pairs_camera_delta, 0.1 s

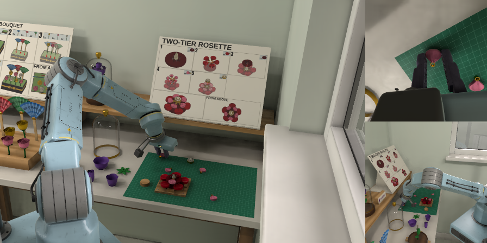R -86 116 1522, 13 70 70, 88 25 -41, 23. Camera 775, 5 -90 -42

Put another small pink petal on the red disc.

position x=+7 y=-7 z=-19 rotation rx=-0.1 ry=+0.4 rz=+0.2 grip=-6
